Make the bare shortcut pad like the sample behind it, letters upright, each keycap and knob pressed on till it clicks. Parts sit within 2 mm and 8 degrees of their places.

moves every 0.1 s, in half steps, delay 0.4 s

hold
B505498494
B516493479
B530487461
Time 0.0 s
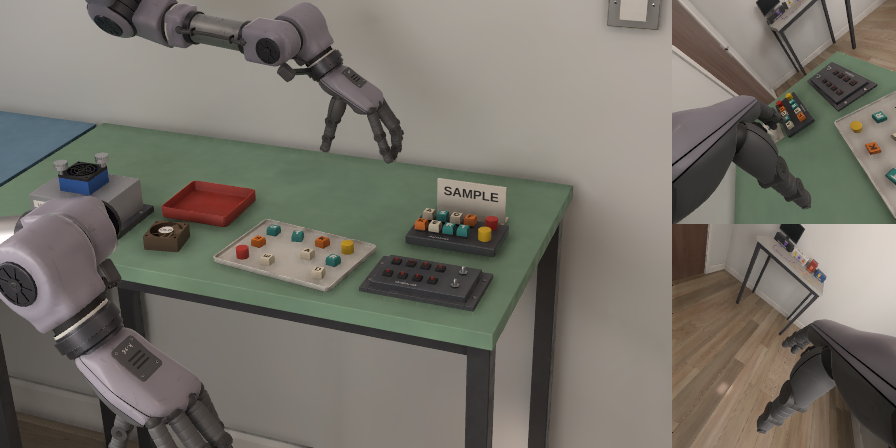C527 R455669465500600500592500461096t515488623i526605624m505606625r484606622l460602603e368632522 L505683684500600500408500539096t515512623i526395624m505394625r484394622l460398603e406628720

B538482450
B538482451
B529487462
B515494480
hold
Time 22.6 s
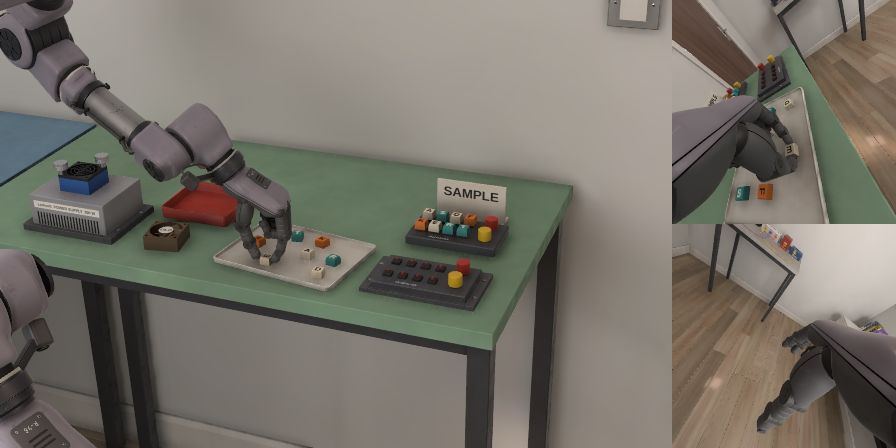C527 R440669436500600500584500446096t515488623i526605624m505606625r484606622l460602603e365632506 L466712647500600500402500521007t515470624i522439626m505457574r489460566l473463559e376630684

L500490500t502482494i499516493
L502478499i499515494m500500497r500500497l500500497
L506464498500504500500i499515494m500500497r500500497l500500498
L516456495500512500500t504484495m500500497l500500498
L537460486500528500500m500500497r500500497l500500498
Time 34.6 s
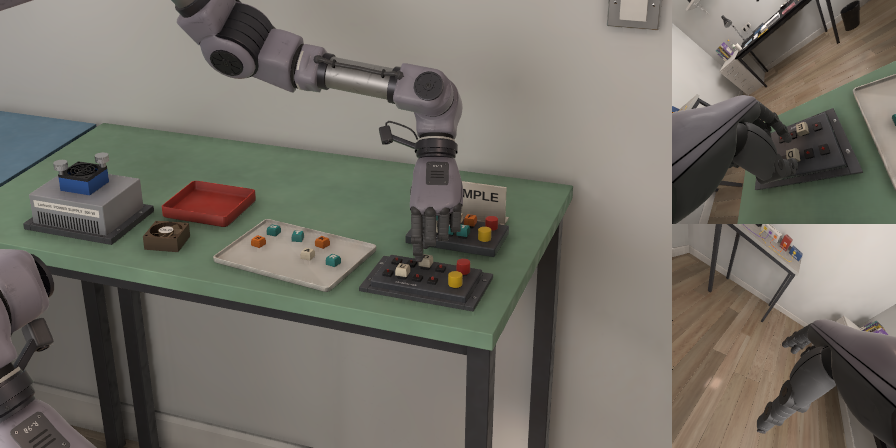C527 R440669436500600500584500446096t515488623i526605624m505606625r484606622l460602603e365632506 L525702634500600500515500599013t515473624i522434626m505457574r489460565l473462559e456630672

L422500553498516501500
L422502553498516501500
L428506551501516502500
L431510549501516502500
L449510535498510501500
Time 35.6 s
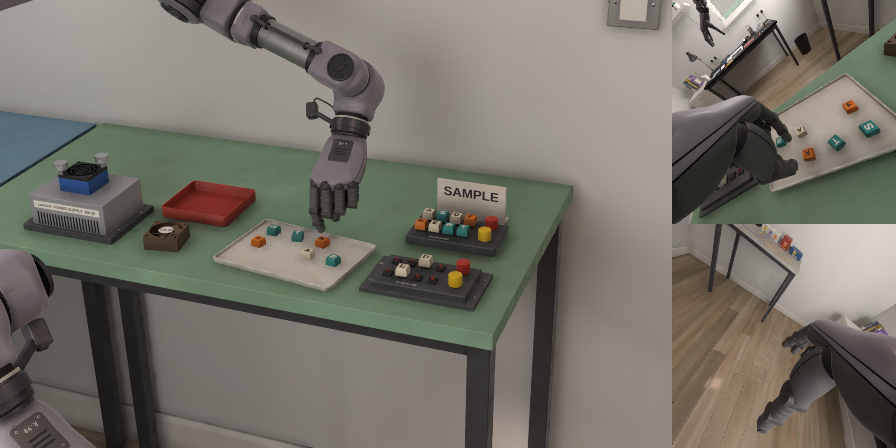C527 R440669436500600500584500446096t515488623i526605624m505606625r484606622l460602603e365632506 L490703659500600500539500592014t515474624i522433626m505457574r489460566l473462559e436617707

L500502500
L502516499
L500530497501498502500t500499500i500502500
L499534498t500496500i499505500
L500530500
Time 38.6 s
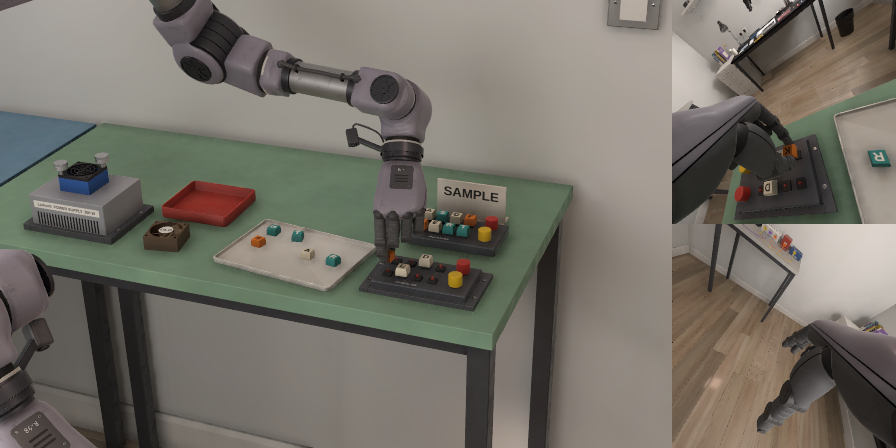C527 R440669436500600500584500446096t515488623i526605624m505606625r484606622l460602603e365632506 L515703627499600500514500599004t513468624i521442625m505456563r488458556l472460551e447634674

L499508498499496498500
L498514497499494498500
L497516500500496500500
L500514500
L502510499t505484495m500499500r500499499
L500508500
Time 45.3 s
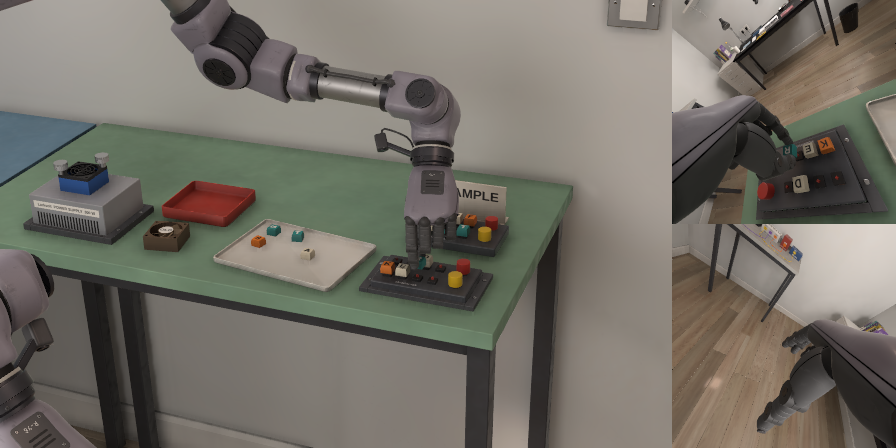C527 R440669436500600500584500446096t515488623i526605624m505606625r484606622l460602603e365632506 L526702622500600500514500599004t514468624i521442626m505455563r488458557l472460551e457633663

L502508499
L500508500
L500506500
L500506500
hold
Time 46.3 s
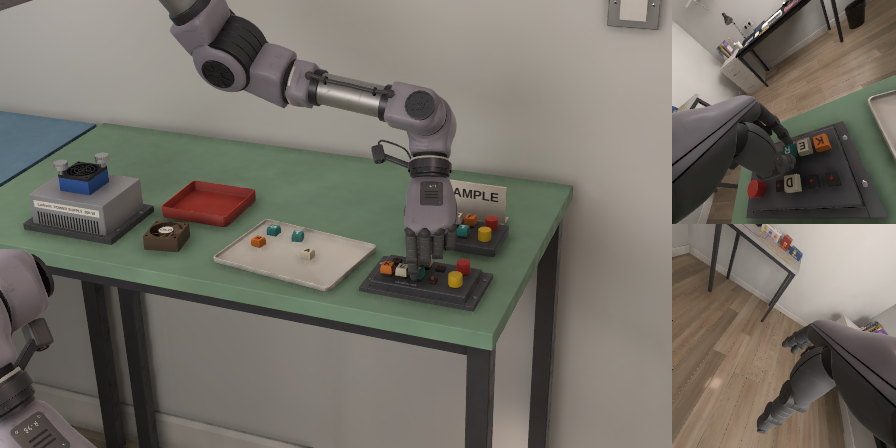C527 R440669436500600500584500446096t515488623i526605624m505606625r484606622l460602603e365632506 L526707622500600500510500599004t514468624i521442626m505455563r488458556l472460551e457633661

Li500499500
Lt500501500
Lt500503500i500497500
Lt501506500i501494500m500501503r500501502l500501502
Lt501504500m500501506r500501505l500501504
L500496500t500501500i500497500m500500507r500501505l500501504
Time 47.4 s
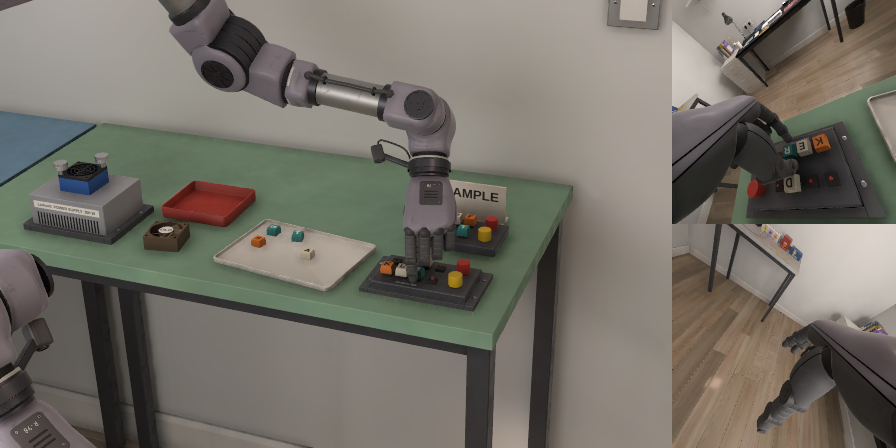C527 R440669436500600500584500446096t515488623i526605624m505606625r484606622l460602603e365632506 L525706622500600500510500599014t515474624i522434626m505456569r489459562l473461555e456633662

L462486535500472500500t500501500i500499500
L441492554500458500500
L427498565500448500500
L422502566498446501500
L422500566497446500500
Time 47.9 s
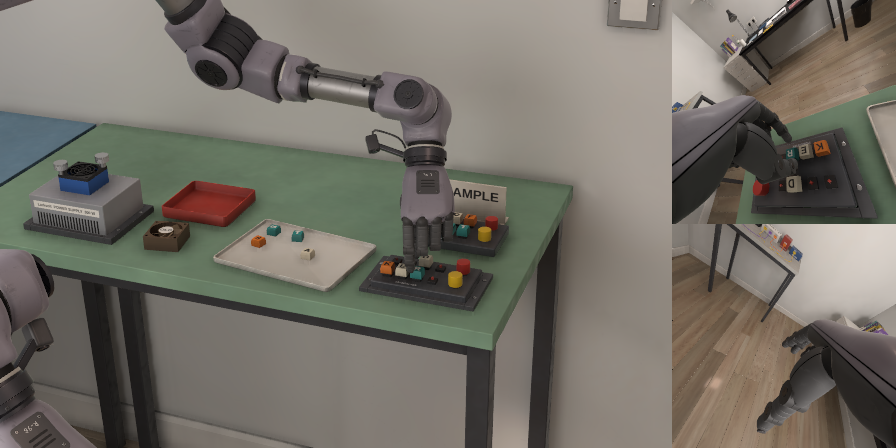C527 R440669436500600500584500446096t515488623i526605624m505606625r484606622l460602603e365632506 L521702626500600501499499600013t515473624i522434626m505457574r489460566l473462559e449634673

L422500569499444498500
L422502569500444500500
L422502566498444501500
L422500569500444500500
L423502570500444500500
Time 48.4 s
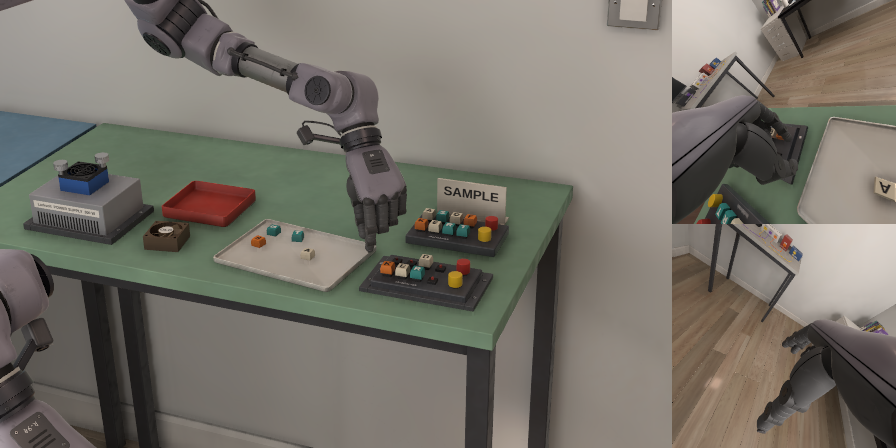C527 R440669436500600500584500446096t515488623i526605624m505606625r484606622l460602603e365632506 L503701642500600501456499590014t515474624i522433626m505457574r489460566l473462559e424626702

L423504568500446500500
L427508565502448499500
L430512563502450499500
L446516548502462499500
L466514532500476500500
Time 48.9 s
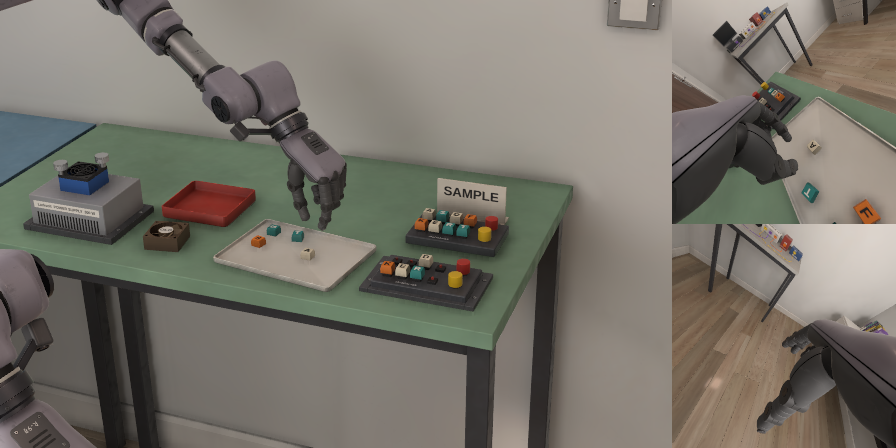C527 R440669436500600500584500446096t515488623i526605624m505606625r484606622l460602603e365632506 L482701660499600500417499556015t515474624i522433626m505457574r489460566l473462559e402613715

L485508514500488500500
hold
L500500503
hold
hold
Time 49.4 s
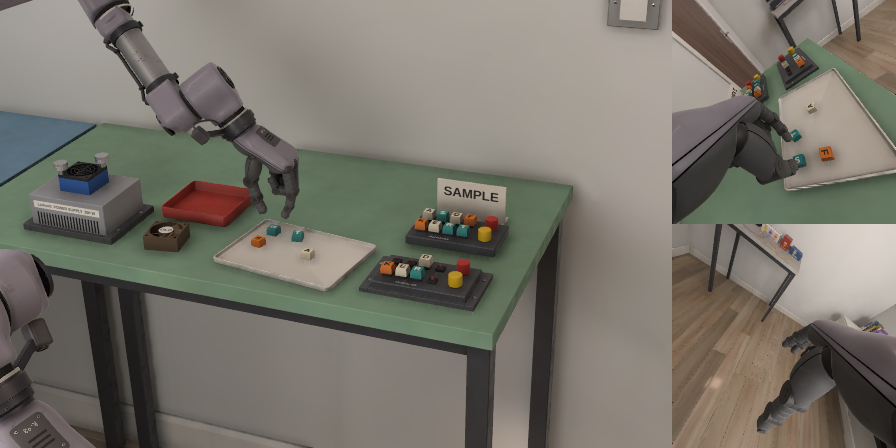C527 R440669436500600500584500446096t515488623i526605624m505606625r484606622l460602603e365632506 L468704672500600500403500525015t515474624i522433626m505457574r489460566l473462559e391608716

L500518500500498500500
L500534500t501499500i500503500
L500536500t500495500i499506500
L501528502i499506499
L501520502t500496500i499507499
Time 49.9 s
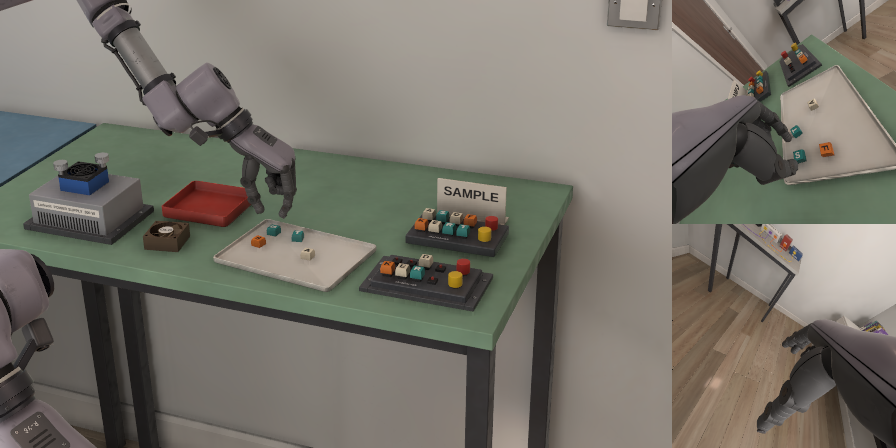C527 R440669436500600500584500446096t515488623i526605624m505606625r484606622l460602603e365632506 L468704673500600500403500524015t515474624i522433626m505457574r489460566l473462559e390609715

L499514498t500496500i499506500
hold
Lt501497499i500502499
Lt502490497i500508496m500500498r500500498l500500498
Lt502484494i499514493m500500497r500500497
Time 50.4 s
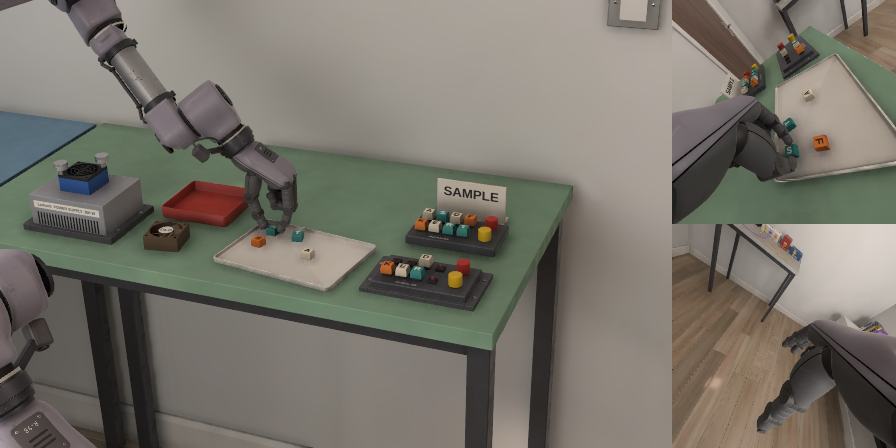C527 R440669436500600500584500446096t515488623i526605624m505606625r484606622l460602603e365632506 L468712673500600500403500524006t515470624i522440625m505457574r489460566l473462559e388615710

L500490500t502484495i499515494m500500497l500500497
L502478499t503484495i499516494m500500497r500500497
L506464498500496500500m500500497r500500497l500500498
L514456492500488500500m500500497l500500498
L533458477500472500500m500500497r500500497l500500498
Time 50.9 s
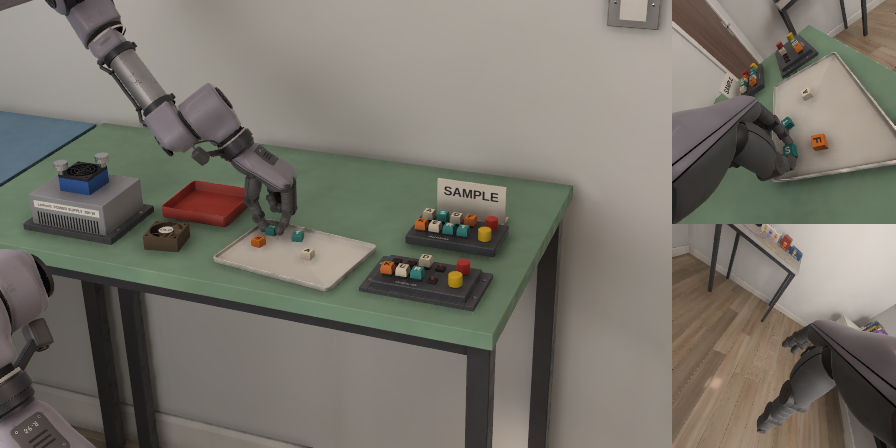C527 R440669436500600500584500446096t515488623i526605624m505606625r484606622l460602603e365632506 L468712673500600500403500523003t513467623i521442625m505457571r489460563l473462557e388614710

L551468465500456500500
L563482453500446500500m500500497r500499497l500499498
L567494453502442499500
L570500450500438500500
L572502449500438500500m500499498r500499499l500499498
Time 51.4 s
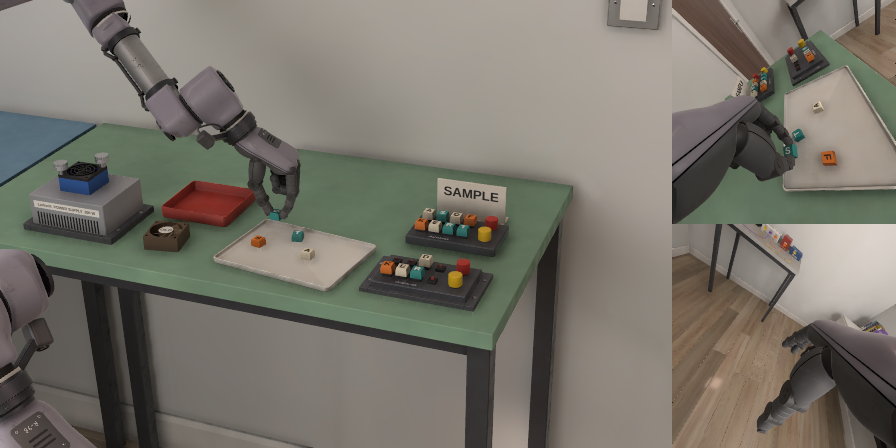C527 R440670436500600500584500446096t515488623i526605624m505606625r484606622l460602603e365632507 L473702670500600500400500509003t513467624i521442625m505457567r489460559l473462554e390615710

L573500448501438502500
L572500449501438502500
L572500449502438499500t505485495i499516493m500499499r500499499l500499499
L572500449502438499500
L569500449501438502500
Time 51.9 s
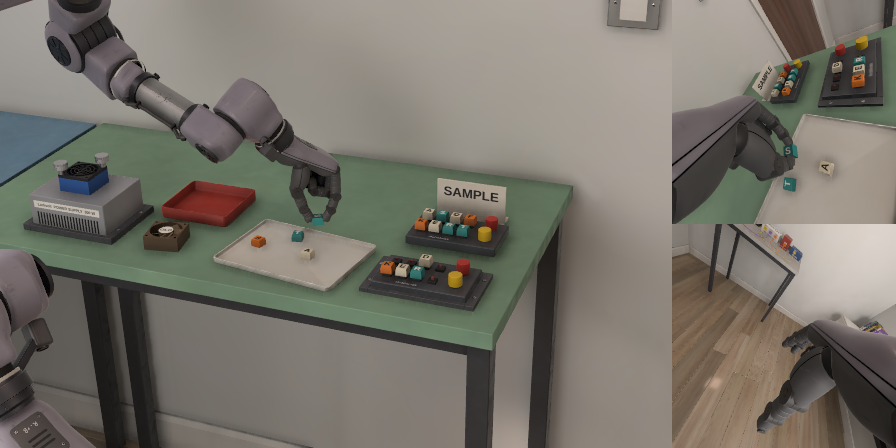C527 R440669436500600500584500446096t515488623i526605624m505606625r484606622l460602603e365632507 L491701657500600499411500455003t513467624i521442625m505456564r488458557l472461552e399639680

L572500449501438502500
L569502451500442500500
L564506455500444500500
L550506466500458500500
L530506479502474499500
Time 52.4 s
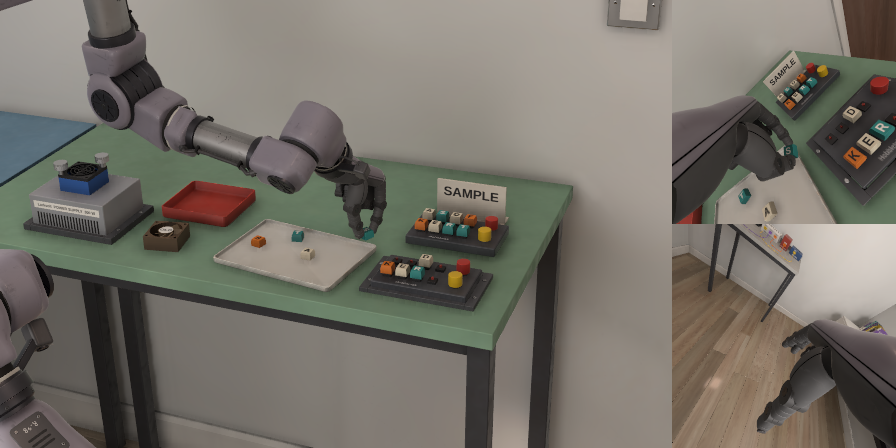C527 R440669436500600500584500446096t515488623i526605624m505606625r484606622l460602603e365632507 L510701644500600500450499414004t514468624i521442625m505455562r488457556l472460550e424646651

L511506491
hold
L500500500500500500500
hold
L500502500
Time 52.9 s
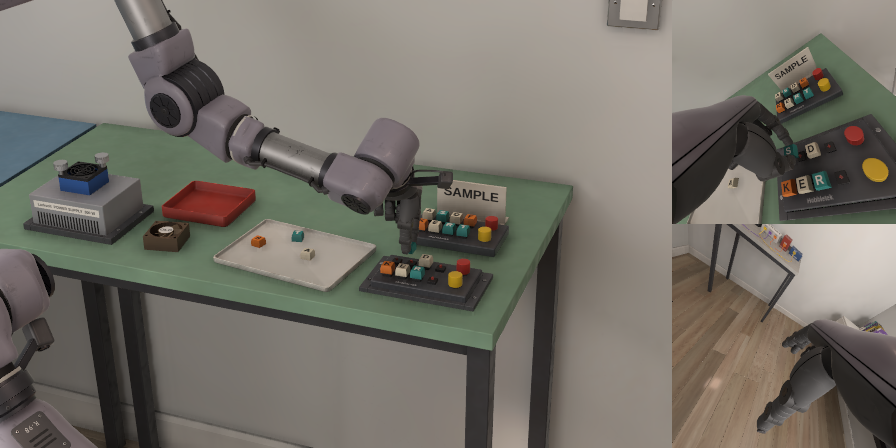C527 R440669436500600500584500446096t515488623i526605624m505606625r484606622l460602603e365632507 L523702634500600500486500401004t514468624i521442625m505455562r488457556l472460550e443641636

L500508503498502501500
L499514506498504501500
L499516506
L498514501
L500510500
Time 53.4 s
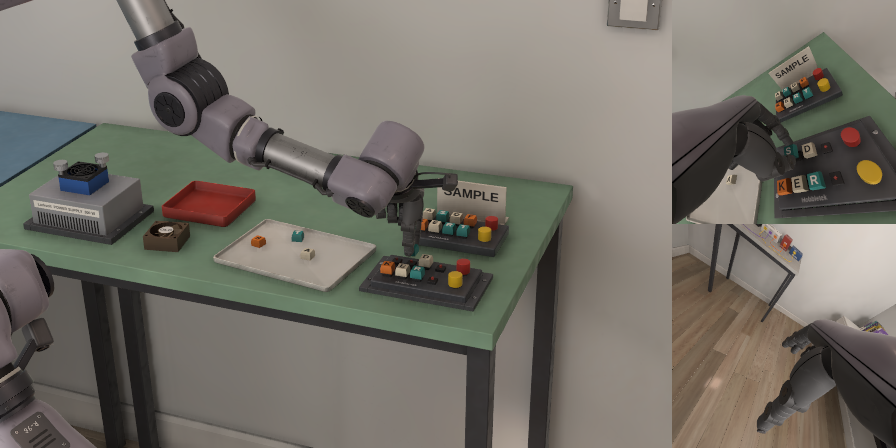C527 R440669436500600500584500446096t515488623i526605624m505606625r484606622l460602603e365632506 L523703634500600500486500401004t514468624i521442625m505455562r488457556l472460550e443641636

L502508499
L500508500
L498508501
hold
hold
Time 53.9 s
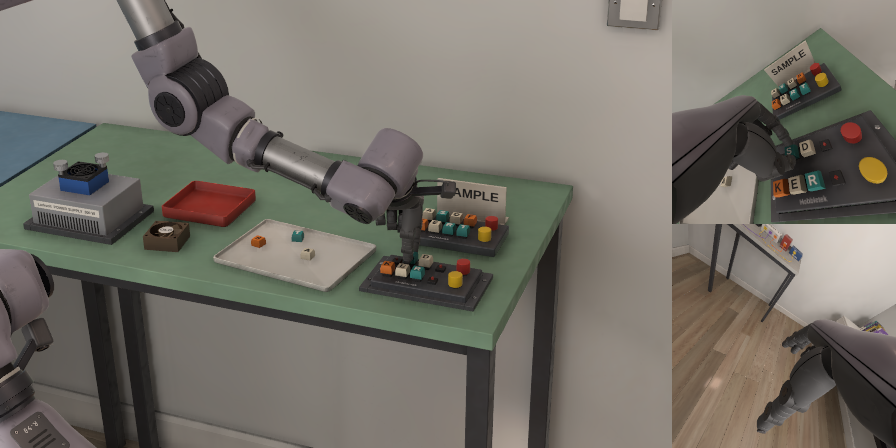C527 R440669436500600500584500446096t515488623i526605624m505606625r484606622l460602603e365632506 L523706635500600499485499401004t514468624i521443625m505455562r488457556l472460550e443640636

hold
L498502501t502491498i499507497
L500500500t500499500i500501500
Lt500501500i500499500
L500500500
Lt501500500
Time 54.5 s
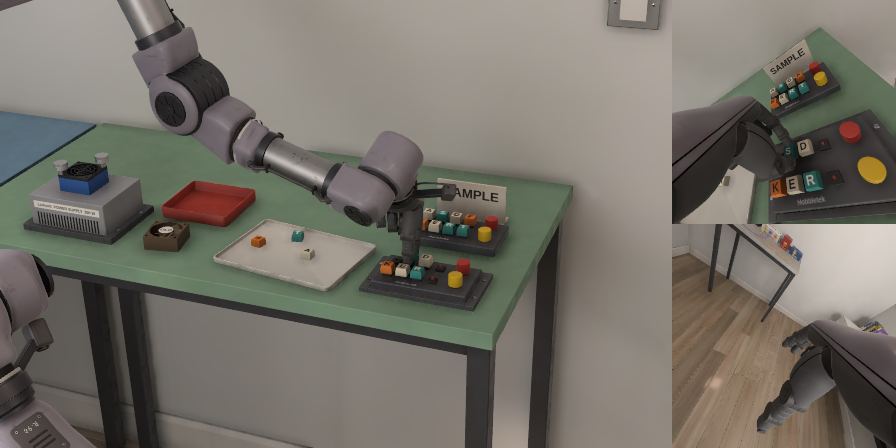C527 R440669436500600500584500446096t515488623i526605624m505606625r484606622l460602603e365632506 L523707635500600499485499401005t514469624i521443625m505455562r488457556l472460550e443640636

Lt500501500i500499500
Lt500503500i500497500
Lt500503499i500496499
L500498500i500496500m500501502r500501502l500501501
L500496500t501500500i500497501m500501506r500501505l500501504
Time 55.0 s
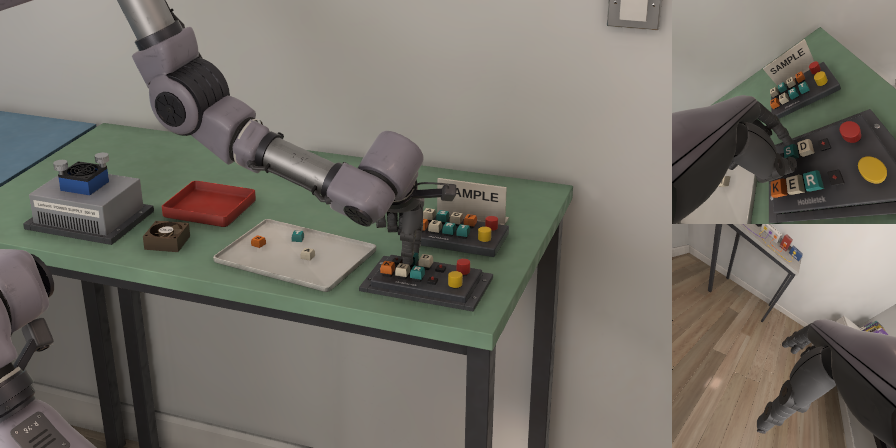C527 R440669436500600500584500446096t515488623i526605624m505606625r484606622l460602603e365632506 L523707635500600499485499401009t514472624i522440625m505455562r488457556l472460550e443640636

L500490500i500497501r500503506l500501505
L498486501m500500506r500502506l500501505
L498484501m500500506r500501505l500501504
L492486503r500500504l500501504
L472486509m500500503l500501503
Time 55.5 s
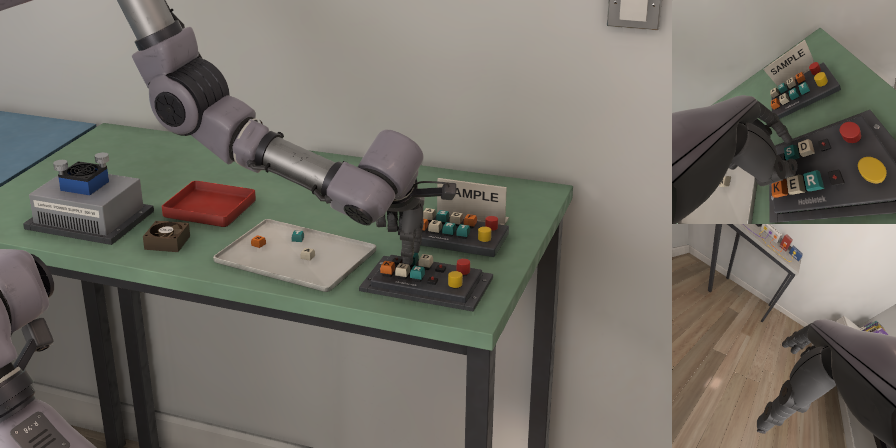C527 R440669436500600500584500446096t515488623i526605624m505606625r484606622l460602603e365632506 L523705635500600499485499401013t515474624i522435625m505456568r489460561l473461555e443641636

L448486518501502502500t500501500i500499500m500500502
L427492527
L413498532500502500500i500499500
L403502535500502500500
L402502536500502500500
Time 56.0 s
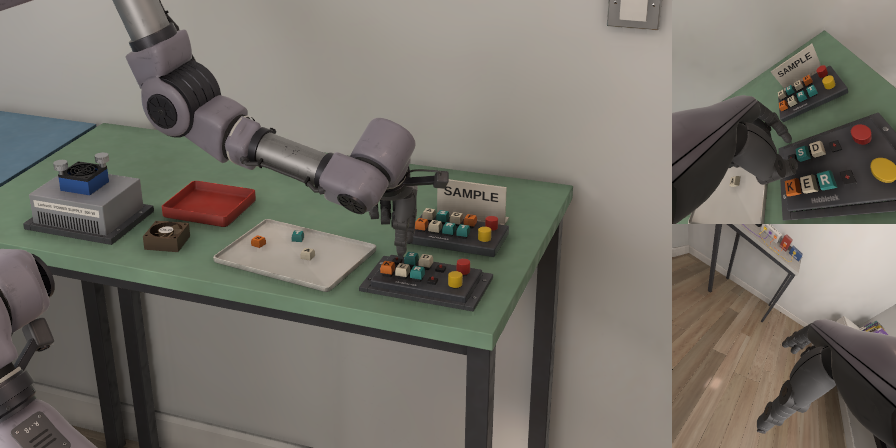C527 R440669436500600500584500446096t515488623i526605624m505606625r484606622l460602603e365632506 L517702637500600500484500401013t515474624i522434625m505456574r489460566l473462559e436643640

L407506534500502500500
L415510531500502500500
L433512525501502502500
L460510514
L484506505
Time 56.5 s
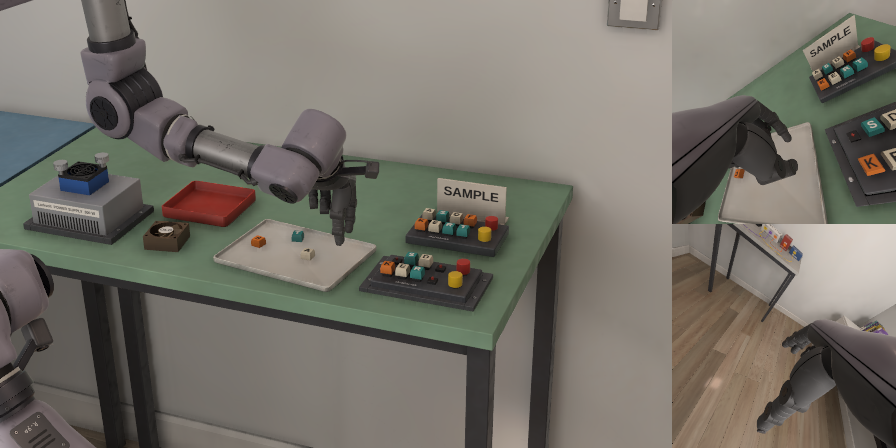C527 R440669436500600500584500446096t515488623i526605624m505606625r484606622l460602603e365632506 L492702646500600500482500402015t515474624i522433625m505456574r489460566l473462560e412647652

L496502501
L500500500500500500500
L500500500
L500502500
L500516500
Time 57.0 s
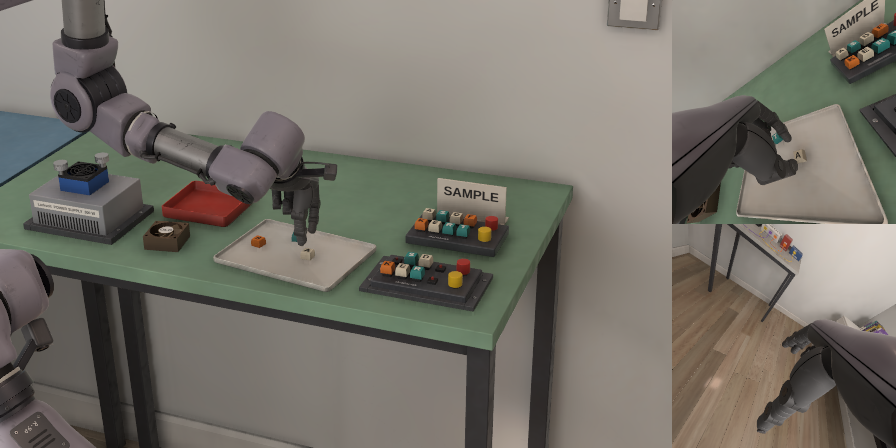C527 R440669436500600500584500446096t515488623i526605624m505606625r484606622l460602603e365632506 L482704650500600500481500402015t515474624i522433625m505456574r489460566l473462560e402646656

L500530500500498500500t500499500i500501500
L500534500t501496500i500504500
L500530500
L500522500t500496500i499504500
L500514500t500497500i500504500
Lt500497500i500504500
Lt500497500i500505500
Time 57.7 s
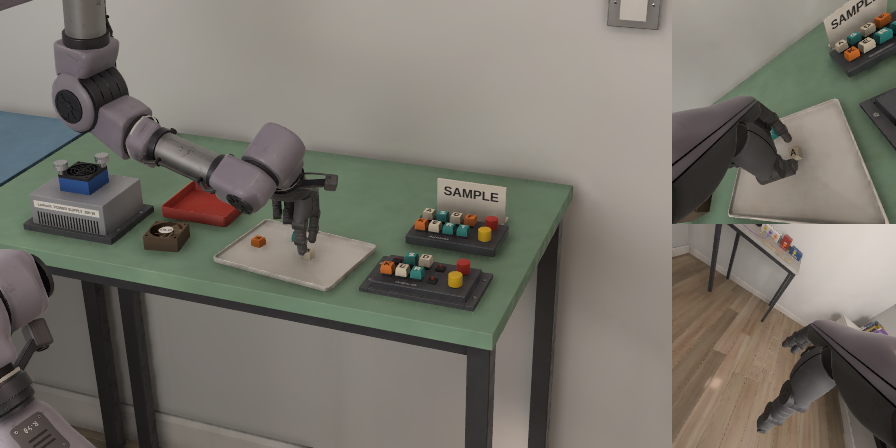C527 R440669436500600500584500446096t515488623i526605624m505606625r484606622l460602603e365632506 L482710650500600500482500402011t515472624i522436625m505456574r489460566l473462560e403646655

Li500503499
L499500498t501491497i499509496m500500497r500500498l500500498
L499492498t502485495i499515494r500500497
L502478499t502484495i499515494m500500497l500500497
L509464498i499515494m500500497r500500497
